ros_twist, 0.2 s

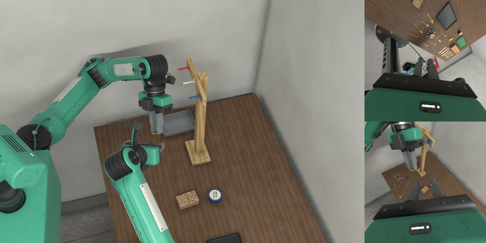R 456 148 534, 44 66 -61, 89 -37 26, 30. L 469 269 455, -3 -52 -86, 65 -66 38, 15. Camera 428 -713 1745, 8 61 -79, 99 -12 0

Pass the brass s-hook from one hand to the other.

right_twist: {linear: {x: 0.044, y: 0.070, z: -0.076}, angular: {x: -0.22, y: -0.09, z: -0.42}}
right_gripper: {position: 0.030}
left_twist: {linear: {x: 0.104, y: -0.119, z: 0.061}, angular: {x: -0.21, y: 0.30, z: 0.42}}
left_gripper: {position: 0.008}
